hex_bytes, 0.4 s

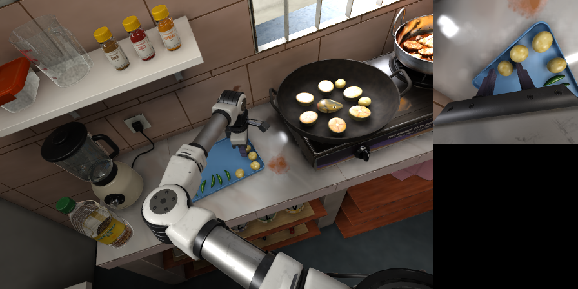R -72 710 506, 0 100 -1, -12 0 -99, 44. Base. Camera 1382, -19 78 59, 97 24 0

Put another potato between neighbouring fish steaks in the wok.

800800800800800800C83800800800
